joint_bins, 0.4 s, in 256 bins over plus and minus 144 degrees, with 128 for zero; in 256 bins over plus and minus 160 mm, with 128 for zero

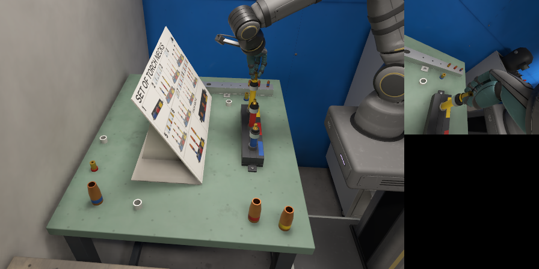R joints 35 25 44 97 -42 95 143, 421 -92 172, 0 0 -100, -58 -82 0, 7, tips 13 30 105, 20 50 105, 5 50 105. Torso joints 567. Base. Camera 515 743 627, 6 -76 -64, -100 -8 0

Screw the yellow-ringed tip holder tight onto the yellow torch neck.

134 117 132 140 124 112 108 27 125 120 130 129 133 130 128 132 129 128 128 128 128
